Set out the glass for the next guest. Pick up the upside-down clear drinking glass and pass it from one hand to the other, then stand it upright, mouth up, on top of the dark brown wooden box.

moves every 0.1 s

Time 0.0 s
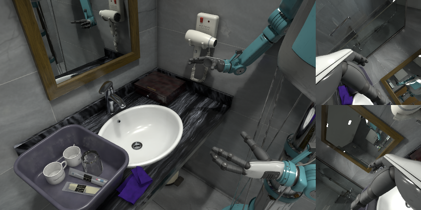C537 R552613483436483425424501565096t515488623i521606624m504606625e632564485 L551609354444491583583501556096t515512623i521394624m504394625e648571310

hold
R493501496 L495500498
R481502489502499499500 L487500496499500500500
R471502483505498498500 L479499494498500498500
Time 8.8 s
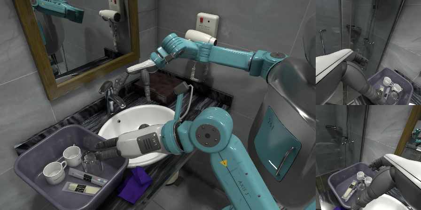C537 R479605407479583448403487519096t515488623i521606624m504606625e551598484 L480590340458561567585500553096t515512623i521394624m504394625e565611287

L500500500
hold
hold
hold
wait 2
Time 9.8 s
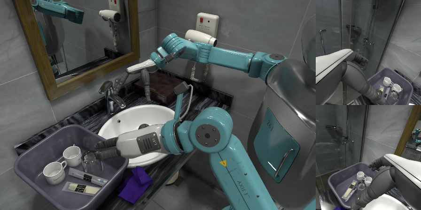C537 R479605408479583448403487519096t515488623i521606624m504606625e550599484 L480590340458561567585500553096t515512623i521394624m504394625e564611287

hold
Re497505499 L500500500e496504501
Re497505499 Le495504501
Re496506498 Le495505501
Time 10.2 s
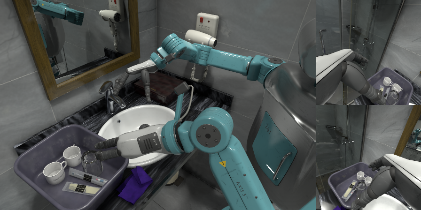C537 R479605408479583448403487519096t515488623i521606624m504606625e549601483 L480590340458561567585500553096t515512623i521394624m504394625e562613288

R500498500e497505498 Le495503501
Re496507498 Le495504501
Re496507498 Le494505501
Re495508498 L500500500e493506502
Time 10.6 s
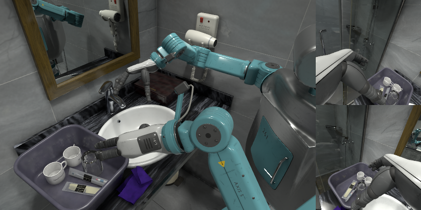C537 R479605408479583448403487519096t515488623i521606624m504606625e547604483 L481590340458561567585500553096t515512623i521394624m504394625e560615288

Re495508497 Le493506502
R500499500e495509497 Le493505502
Re494509497 Le492506502
Re494510497 L500499500e491507503
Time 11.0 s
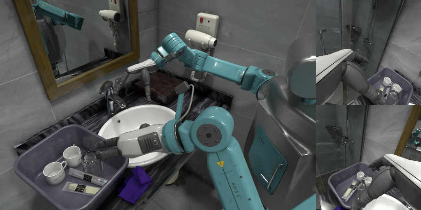C537 R479605408479583448403487519096t515488623i521606624m504606625e545608481 L481590340458561567585500553096t515512623i521394624m504394625e557618289

Re493510496 Le491506503
Re493510496 Le492506503
Re493510495 Le492506503
Re493510495 Le492506504
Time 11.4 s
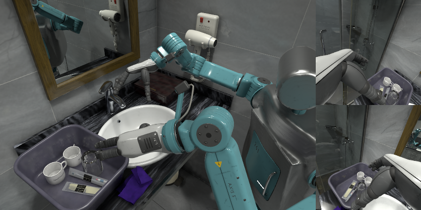C537 R479605407479583448403487519096t515488623i521606624m504606625e542612480 L481590340458561567585500553096t515512623i521394624m504394625e553620291

Re493509495 Le492506504
Re493509495 Le492506504
Re493510495 Le492506504
Re493510494 Le492505504
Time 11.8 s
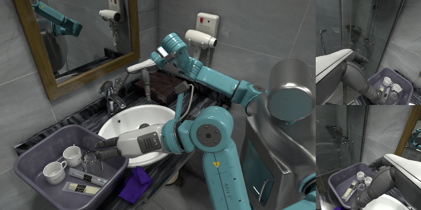C537 R479605407479583448403487519096t515488623i521606624m504606625e539616477 L480590340458561567585500553096t515512623i521394624m504394625e549623293

Re493510494 Le493505504
Re493509494 Le493505504
Re493509494 Le493505505
Re493509493 Le493505505
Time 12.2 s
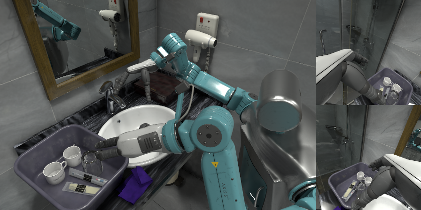C537 R479605408479583448403487519096t515488623i521606624m504606625e536620475 L481590340458561567585500553096t515512623i521394624m504394625e546625295

Re493509493 Le494505505
Re494508493 Le494505505
Re494508492 L501500500e494505505
Re495508493 Le496504506
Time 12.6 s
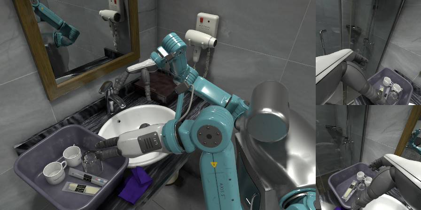C537 R479605407479583448403487519096t515488623i521606624m504606625e533624471 L481590340458561567585500553096t515512623i521394624m504394625e544627297

Re495508493 Le497504506
Re496507493 Le497504506
Re496507492 Le497504506
Re496507492 Le498503506
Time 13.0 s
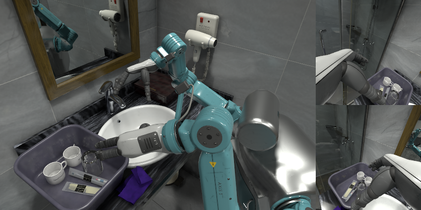C537 R479605407479583448403487519096t515488623i521606624m504606625e531627468 L481590340458561567585500553096t515512623i521394624m504394625e542628300

R500501500e497506493 Le499503505
Re497506493 Le499503506
Re498506493 Le499503506
Re499505493 L499501500e500503506
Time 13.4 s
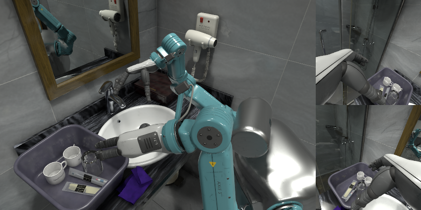C537 R479605408479583448403487519096t515488623i521606624m504606625e530630465 L481590340458561567585500553096t515512623i521394624m504394625e542629303

Re499505492 Le501503506
Re499506491 Le502502507
Re500505493 Le502502506
Re500504495 Le502502505
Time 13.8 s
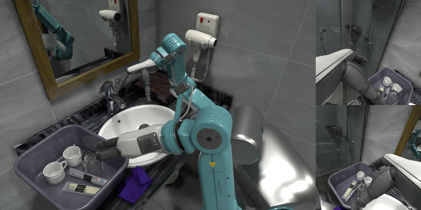C537 R479605408479583448403487519096t515488623i521606624m504606625e530631461 L480590340458561567585500553096t515512623i521394624m504394625e543629306

R500501500e500503496 Le502501504
Re500503497 L499501500e501502503
Re500502497 Le500502502
L500501500
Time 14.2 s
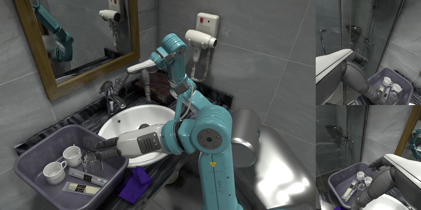C537 R479605408479583449403487519096t515488623i521606624m504606625e530632460 L480590340458561567585500553096t515512623i521394624m504394625e544629307

Re500502498 L500501500e500502501
R499501500
hold
hold
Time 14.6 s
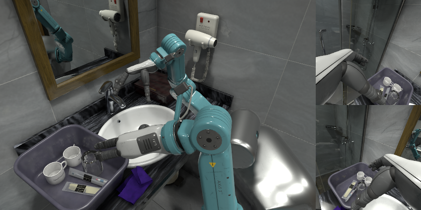C537 R479605407479583448403487519096t515488623i521606624m504606625e530633459 L480590340458561567585500553096t515512623i521394624m504394625e544630308

hold
hold
R487508500
R477515501501500501500
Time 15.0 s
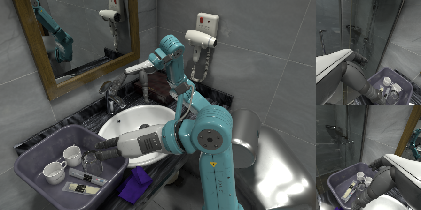C537 R475607408478583449403486519096t515488623i521606624m504606625e529633459 L481590340458561567585500553096t515512623i521394624m504394625e544630308

R467521502503500504500
R462524502505501506500
R459526501507501507500
R458527501508501508500
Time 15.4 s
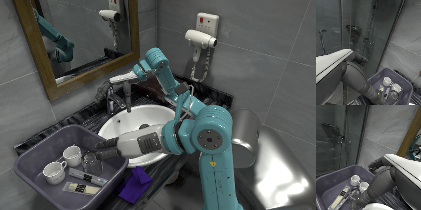C537 R459618409471585456405476518096t515488623i521606624m504606625e524641460 L480590340458561567585500553096t515512623i521394624m504394625e544630308

R457529502507501509500 L500500500
R457530502507501509500e490518504
R457530502508501509500
R458529503508501509500
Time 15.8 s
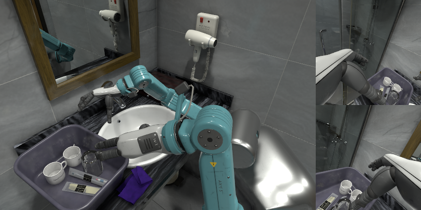C537 R440630410459585467409462516096t515488623i521606624m504606625e519649461 L481590340458561567585500553096t515512623i521394624m504394625e544630308

R458531502508501508500
R459533502507501508500
R460533501507501509500
R461534501508501509500
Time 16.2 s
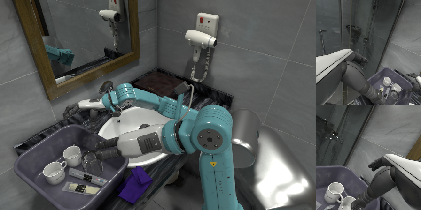C537 R421644412449583477414450512096t515488623i521606624m504606625e515657458 L480590340458561567585500553096t515512623i521394624m504394625e544630308

R463534500507500508500
R466534500505500506500
R470531499503501504500
R475527499
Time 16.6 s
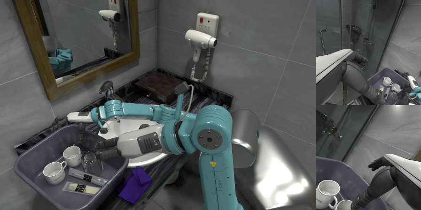C537 R407658412443580483418443508096t515488623i521606624m504606625e512665453 L480590340458561567584500553096t515512623i521394624m504394625e544630308

R480523499
R485518499500500501500
R491510499
hold
